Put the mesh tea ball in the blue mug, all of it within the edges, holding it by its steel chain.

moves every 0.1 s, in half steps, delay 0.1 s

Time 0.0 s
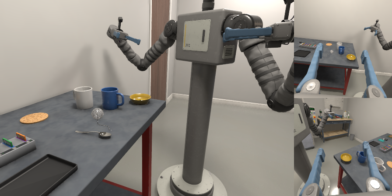C518 R477501525550517415419474448124e494550611 L567497410406507534534507594124e646561431

hold
L490502500498500499500
L476508500497502498500
L448518497491504496500
L416530496483504493495
L391538493480506490500
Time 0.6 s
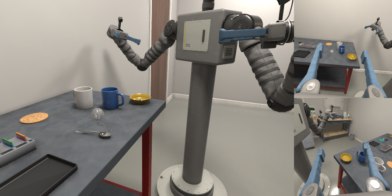C518 R477501525550517415419474448124e494550611 L561498410407510535536510593120e645561429

L378544495477508488491e461478452
L371548493475508487500
L369550493474508488489
L370552495474510488500
L371554493472510487488e434466447
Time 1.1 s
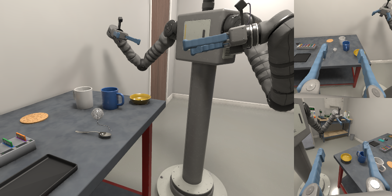C518 R477501525550517415419474448124e494550611 L534508409411524539544522587099e637556419

L371556493472510487500e426464449
L371558493472512487488e418464453
L373560494472514487500e413460456
L374562493471514486489e407458462
L374562493471516486500e402456468
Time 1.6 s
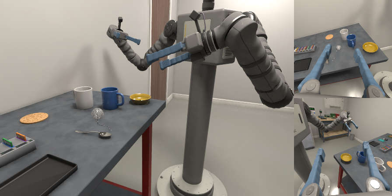C518 R477501525550517415419474448124e494550611 L507520407418540541555534576070e621548408

L377564492471518486496e396454473
L379568493471520486500e393450481
L380572494469520485500e388448488
L381576493469522485500e384444497
L383578494467524484500e378438505
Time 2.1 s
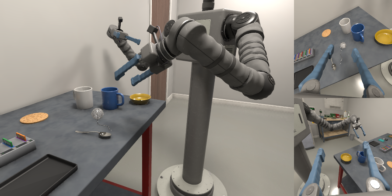C518 R477501525550517415419474448124e494550611 L480535406430557543570542558060e599537402

L393576494469526485500e379436513
L405572495472524484500
L425560495477520488500
L448542497484514491500
L470524498489508495500
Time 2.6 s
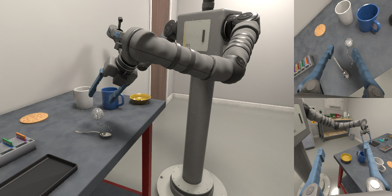C518 R477501525550517415419474448124e494550611 L460550405445572542583543536060e574524405

L486512499
hold
hold
L500500500500500500500
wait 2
L495510504496500495492
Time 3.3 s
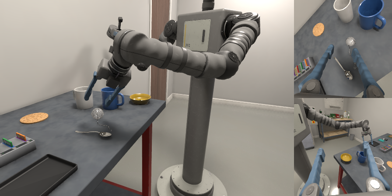C518 R477501525550517415419474448124e494550611 L457553405447574541584543532060e569521407

L491522506491500489475
L489534509483500480500
L490540507476498475469
L491540506472498470500
L494540505471498469500
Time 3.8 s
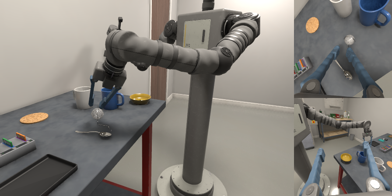C518 R477501525550517415419474448124e494550611 L455559406456584532589536528022e564517409

L495540504471498469500
L498544503471498469500
L499548504476498472500
L500550507479498477500e459476537
L501542506e475486524
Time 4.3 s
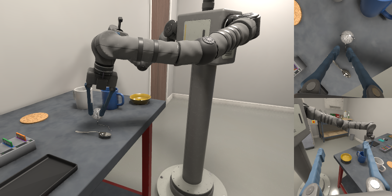C518 R477501525550517415419474448124e494550611 L455568408476596514595520524022e553510416

L499530504e486492512
L499516502497500498500
hold
hold
hold
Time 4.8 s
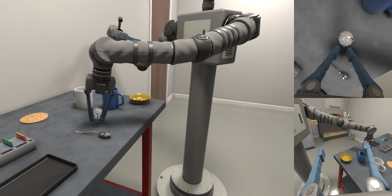C518 R477501525550517415419474448124e494550611 L454573408480598509596517523022e549508420

L499512504500500500492
L497520510
L497522510
L497514508
hold
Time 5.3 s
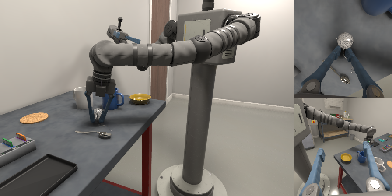C518 R477501525550517415419474448124e494550611 L454576410480598509596517523014e549509421

hold
L500502500500500500486
hold
L500500500
hold
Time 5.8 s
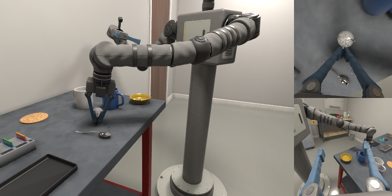C518 R477501525550517415419474448124e494550611 L454577410480598509596517523000e549509421

hold
hold
hold
hold
hold
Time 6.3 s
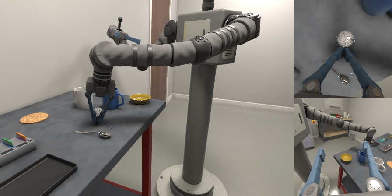C518 R477501525550517415419474448124e494550611 L454576410480598509596517523000e549509421

L502490494
L501480491
L502464494
L499454504
L495452516
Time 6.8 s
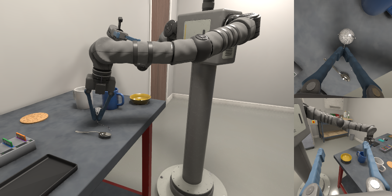C518 R477501525550517415419474448124e494550611 L454572409480598509596517523000e549508420

L494456525
L494462528
L495466524
L497462515
L499458509
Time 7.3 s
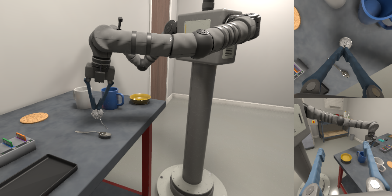C518 R477501525550517415419474448124e494550611 L453564414480598509596517523000e549504419

L499458504
L500464503
L500476500
hold
hold
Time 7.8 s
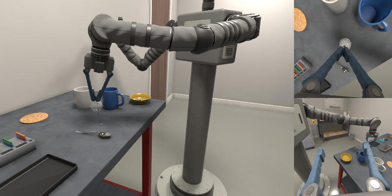C518 R477501525550517415419474448124e494550611 L453556415480598509596517523000e549500418

hold
hold
hold
hold
hold
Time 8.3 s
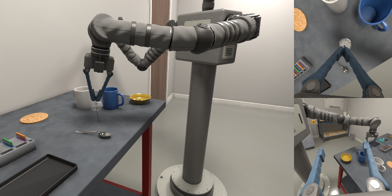C518 R477501525550517415419474448124e494550611 L453556414480598509596517523000e549499418

hold
hold
hold
L500484500502500504500
L500464503504500508500
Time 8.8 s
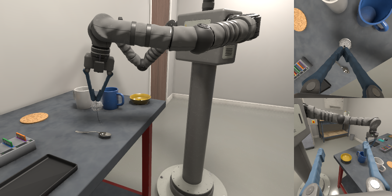C518 R477501525550517415419474448124e494550611 L453556414480598509596517523000e549499418

L501430508508500516500e529498467
L500402520512500524500
L504384535518498533500
L509382549519498539500
L513392567519500539500
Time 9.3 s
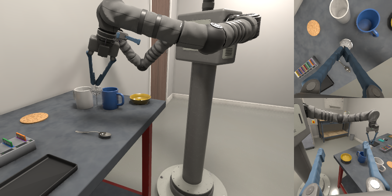C518 R477501526550517415419474448124e494550611 L453538419465592516592530526000e556499410

L516408581518500533500e544540473
L518438590515500523500e527540490
L519464593509500514500e512534501
L518488587
L517508579500502500500
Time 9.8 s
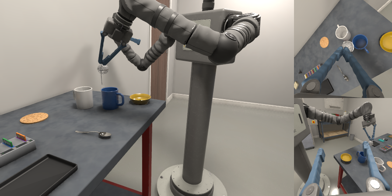C518 R477501525550517415419474448124e494550611 L457523436447581525584545530000e564506404

L515530561498502493500
L511552543495502486500
L507564525495500484500
L505570511493500482500
L503558502495500486500
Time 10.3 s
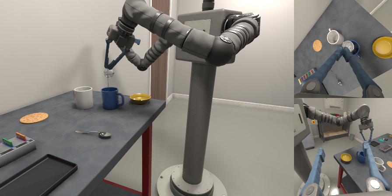C518 R477501525550517415419474448124e494550611 L460531447453585522587540529000e563509407

L500542500494500491500e492510511
L500524500
hold
hold
hold
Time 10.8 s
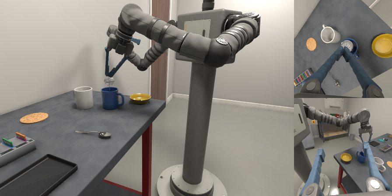C518 R477501525550517415419474448124e494550611 L460538447458588520589537527000e561511408

L500500500
hold
hold
hold
hold
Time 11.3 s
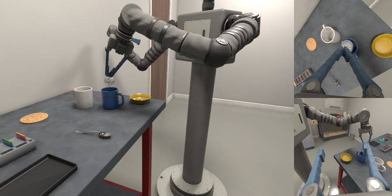C518 R477501525550517415419474448124e494550611 L460539447458588520589537527000e561511408

hold
hold
L499514502498500493500
L499528504495500484500
L500544507490502473500
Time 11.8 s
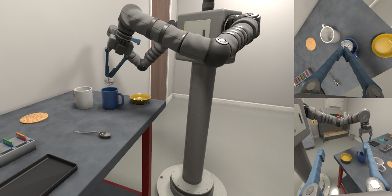C518 R477501525550517415419474448124e494550611 L460540447459589519590535527000e561511409

L501552508486500465500
L501554508483500458500
L501554508482500457500
L501556506483500458500
L502558504484500464500
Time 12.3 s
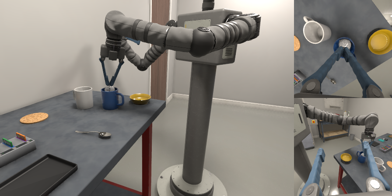C518 R477501525550517415419474448124e494550611 L460551449486599509596512524000e550502417

L502558501489500477500
L500552503
L502540501
L499528502498500499500
L500514500
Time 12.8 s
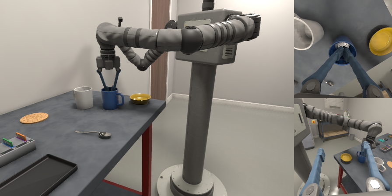C518 R477501525550517415419474448124e494550611 L460562449499600504597500524000e542501427

L500506500500500500500
hold
hold
hold
hold
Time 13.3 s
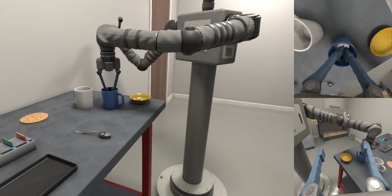C518 R477501525550517415419474448124e494550611 L460563449499600503597500524000e542501428

hold
L500500500500500500512
hold
hold
hold
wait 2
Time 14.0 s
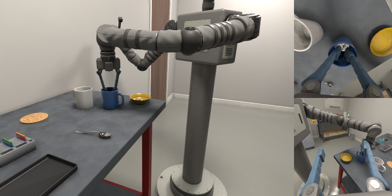C518 R477501525550517415419474448124e494550611 L460563449499600503597500524012e542501427

L500496500
L500482500
L500460500502500501500
L501426498502500507500
L503402500507500515527
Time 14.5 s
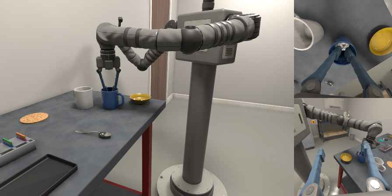C518 R477501525550517415419474448124e494550611 L460561449499600504597500524012e542500427

L507396498511500525500
L512406494514500535540e561508426
L519420491518500540540
L527428487518498543540
L540432479518498543540
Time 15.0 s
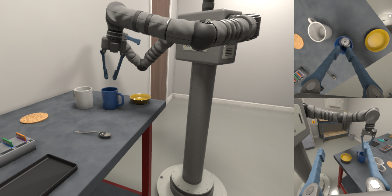C518 R477501526550517415419474448124e494550611 L462541449480597511595517524030e552497414

L548438475516500539528
L546452477512500528500
L537468483508500516500
L521484491
hold
